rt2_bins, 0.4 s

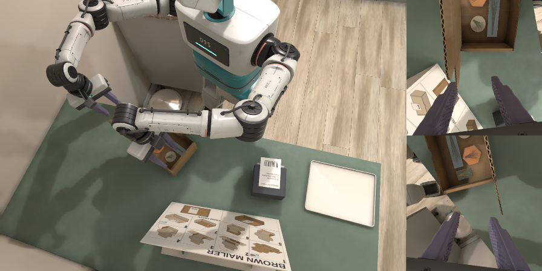R 513 -161 238, -16 -1 -99, 93 -33 -15, 50. L 508 139 246, -8 15 -99, -97 -22 4, 59. Base. Camera 566 469 1023, -22 -34 -91, -67 74 -11

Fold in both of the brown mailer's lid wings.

0 149 143 137 104 121 199 155 141 136 131 128 131 100 138 128 128 128
